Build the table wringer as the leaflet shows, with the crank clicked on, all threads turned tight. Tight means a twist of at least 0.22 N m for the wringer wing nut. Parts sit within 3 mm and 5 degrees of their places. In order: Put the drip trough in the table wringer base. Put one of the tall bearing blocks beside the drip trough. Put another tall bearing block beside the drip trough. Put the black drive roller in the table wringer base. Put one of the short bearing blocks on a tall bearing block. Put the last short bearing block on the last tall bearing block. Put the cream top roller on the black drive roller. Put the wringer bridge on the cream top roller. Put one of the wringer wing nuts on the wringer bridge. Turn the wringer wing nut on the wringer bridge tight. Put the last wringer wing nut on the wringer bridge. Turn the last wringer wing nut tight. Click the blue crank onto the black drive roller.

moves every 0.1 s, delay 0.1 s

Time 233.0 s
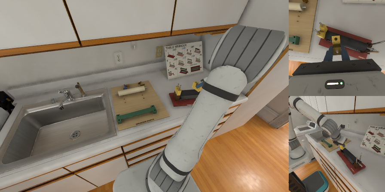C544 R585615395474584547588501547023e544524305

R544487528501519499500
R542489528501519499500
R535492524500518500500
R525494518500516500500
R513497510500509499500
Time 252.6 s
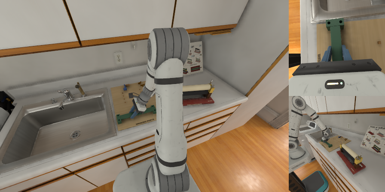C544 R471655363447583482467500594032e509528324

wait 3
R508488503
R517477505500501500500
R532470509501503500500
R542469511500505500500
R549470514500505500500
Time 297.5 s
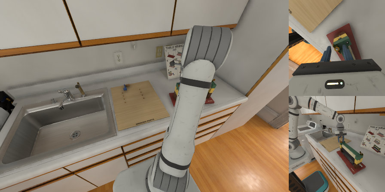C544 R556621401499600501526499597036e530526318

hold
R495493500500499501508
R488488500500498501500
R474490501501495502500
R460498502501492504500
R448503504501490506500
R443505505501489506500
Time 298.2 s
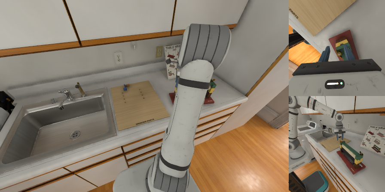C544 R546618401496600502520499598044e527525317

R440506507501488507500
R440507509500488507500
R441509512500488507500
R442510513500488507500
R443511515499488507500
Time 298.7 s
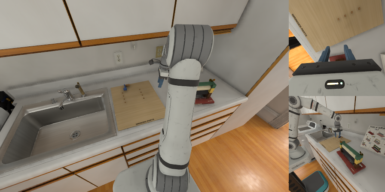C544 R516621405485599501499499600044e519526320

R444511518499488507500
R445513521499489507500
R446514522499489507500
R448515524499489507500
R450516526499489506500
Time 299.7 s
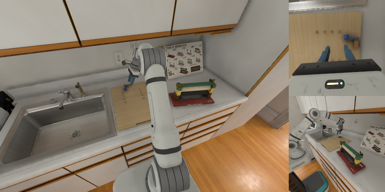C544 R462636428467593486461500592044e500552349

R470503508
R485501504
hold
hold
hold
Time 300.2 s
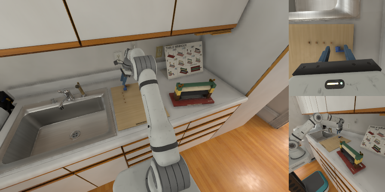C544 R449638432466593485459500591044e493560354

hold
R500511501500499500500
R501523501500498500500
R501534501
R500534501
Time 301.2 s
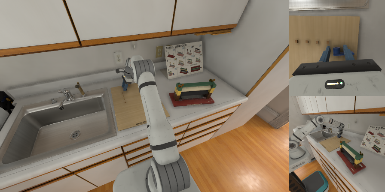C544 R449655433466593485458500591036e492567358

hold
hold
hold
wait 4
R506488499
R513477497502501501500
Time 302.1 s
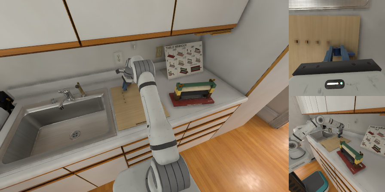C544 R449655432466593484458500591023e492567358

R526470492505502502500
R536473485507502502500
R544474482507503502500
R547475481508503502500
R548474481508504502500
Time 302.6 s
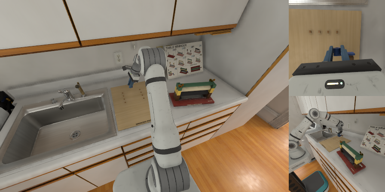C544 R465642427463593495462490592023e501550349

R548474481509504501500
R549474481509504501500
R549474480509503501500
R549474480508503502500
R548475481508503502500
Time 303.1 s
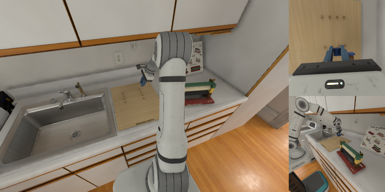C544 R490629417460591512468474591023e514532330

R549476482508504502500
R550477483508504501500
R552478483508504501500
R552480484508503501500
R553483485508503502500
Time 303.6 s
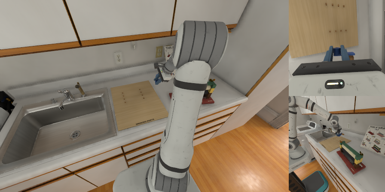C544 R516617408459587528475460588023e523523313

R554485486508503502500
R556487487508503501500
R557488488507503501500
R557490490507503501500
R557493491507503501500
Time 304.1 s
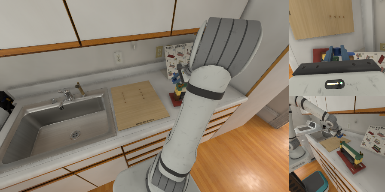C544 R545610401458581542481447583023e530520304

R558495492507503501500
R558498493506503501500
R558500494506503500500
R558502495506503500500
R558504496506503501500
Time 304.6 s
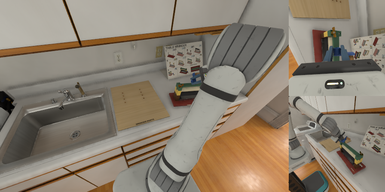C544 R574609397459574553486438577023e542523304

R559507498505502501500
R559509500505502500500
R558510500504502500500
R557512501504502500500
R557515502504502500500
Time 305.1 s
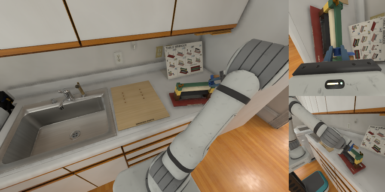C544 R604612397460569560489431572023e559532309

R555520506504502500500
R550524511504502501500
R540533519504502501500
R529540525
R515544530502501499500
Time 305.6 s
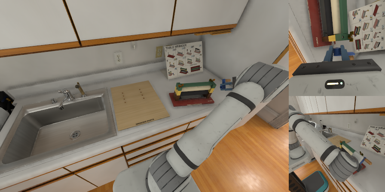C544 R629625402461565565492427568023e579549315

R505543532
R498536527
R497526519501501500500
R498513510
hold
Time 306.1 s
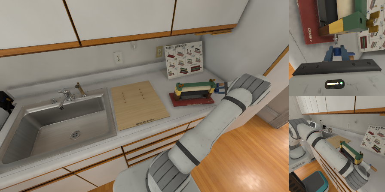C544 R631643415462564567492426566023e586565325

hold
hold
R498497497498498500500
R495495495496497500500
R493495496496497500500
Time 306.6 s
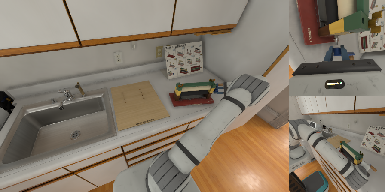C544 R630643415461565565491427567023e586566326

R492498498
R492500499
R493500499
R494499499
hold
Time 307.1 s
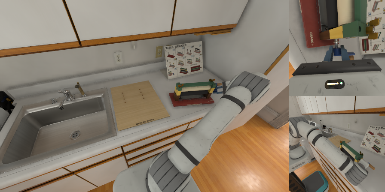C544 R628642414461567564490428569023e584563326

hold
R500500500
R504500501
R508502503502501501500
R510504505504503500500
R507504503504503500500
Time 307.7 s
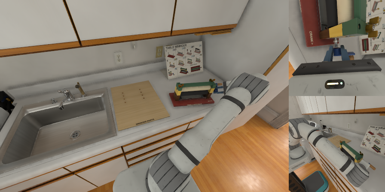C544 R629643414460566564491428569023e585565326

hold
hold
hold
R496497498499499500500
R492495495498498501500
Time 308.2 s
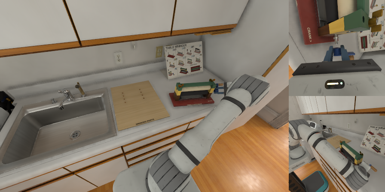C544 R631644415462564567492426567023e586566326

R490495495498498501500
R490498497
R494500500
hold
hold
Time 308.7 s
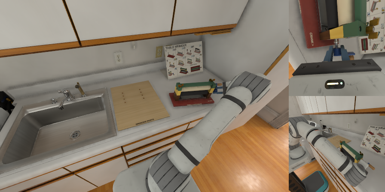C544 R628642414461565565492427568023e584563325

R493500500
R491500499
R488499499
R485500499
R484500499
R483500499
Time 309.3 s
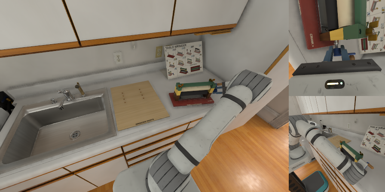C544 R626642413462565566492427568023e582561325

hold
R489500500
hold
R490500500500497502500
hold
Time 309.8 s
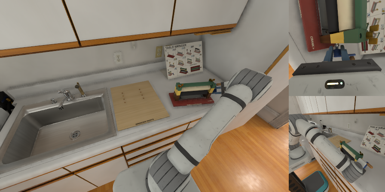C544 R624642413462565566492427568023e581560324

hold
R488499500
R487499500
hold
hold
hold
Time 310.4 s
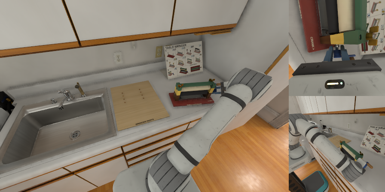C544 R624642413462565566492427568023e581559324

R492500500
R494500500
R497500501
R500500501
R502500501
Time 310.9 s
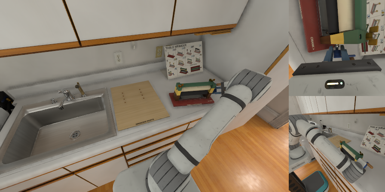C544 R624642413460565565491427568023e582560325

R505500501
hold
R503500501
hold
hold
R497500500
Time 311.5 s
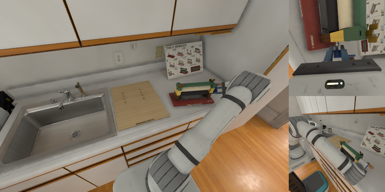C544 R626642413459565564491427568023e584562325

R494500500
R491500500
R491499500
R490499500
R487499499
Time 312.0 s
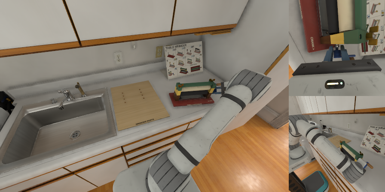C544 R624642413460565565491427568023e582560325

hold
R493499500
hold
hold
R495499500
R498499500
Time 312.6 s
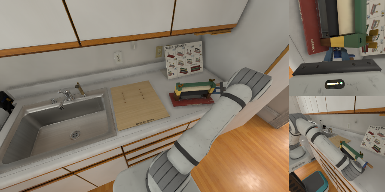C544 R622643413461565565492427568023e581559325

R500499501
R502499501
hold
hold
hold
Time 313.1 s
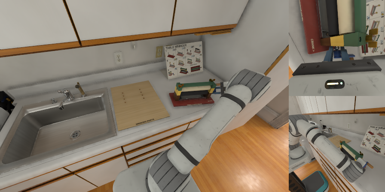C544 R623642413459565564491427568023e583561325

R500500501500500500519
hold
R499500501
hold
hold
hold
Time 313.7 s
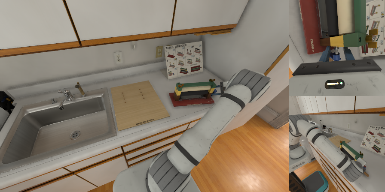C544 R623642413459565564491427568042e582561325

hold
hold
R503505498500499500500
R507509498499497500500
R509510501497494500500
R509508506495490501500
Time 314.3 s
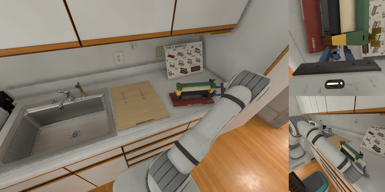C544 R624644413458565563490427568042e584563326

R507507508494489501500
R507506507494489500500
R504503504
R501501501499497500500
hold
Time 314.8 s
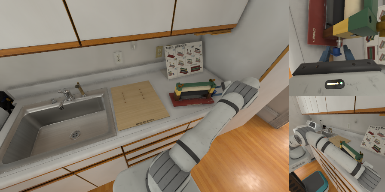C544 R628648416448570550479434572042e589578331

R500499500500500500460
R500500500500501500460
R500500500500500500460
R500500500500500500462
hold
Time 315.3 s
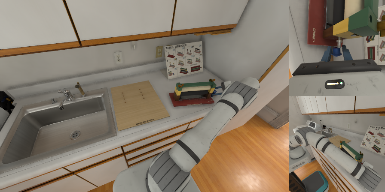C544 R628648416448570549479434572029e589578332

hold
hold
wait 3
R504498500
R507496500499502499500
R507495500499505498500
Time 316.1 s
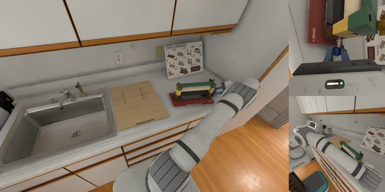C544 R629647416448570549479434572023e589579332

R503495499498508497500
R500495498498510497500
R500495498497510497500
R501495498497510497500
R501496498497509497500
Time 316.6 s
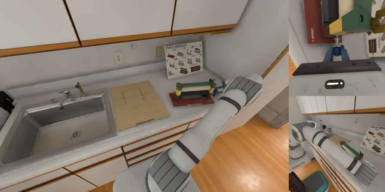C544 R630645415459574554487437577023e586570330

hold
hold
hold
R497499500
R494499500501501500500
